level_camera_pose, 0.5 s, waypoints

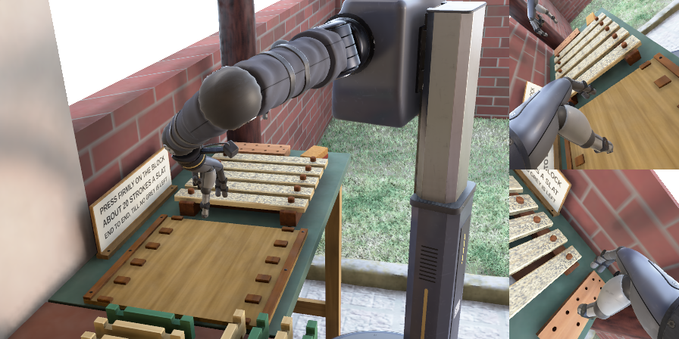R -40 542 1702, 0 100 0, -100 0 -2, 69, tips 15 4 125, 24 89 126, 6 89 125, -10 40 66, -22 39 60. L -126 571 1161, 0 100 1, -29 0 -96, 90, tips 15 6 124, 24 -99 126, 7 -99 125, -10 -40 66, -21 -39 60. Base. Camera 691, -2 39 92, 100 5 0
R490636675500600500400500498069t500500500i500500500m500500500r500500500l500500500 L469643540500600501471500404090t500500500i500500500m500500500r500500500l500500500 B500500500

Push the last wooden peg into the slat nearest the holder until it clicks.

R507631685500600500400500509070 Ll500500499
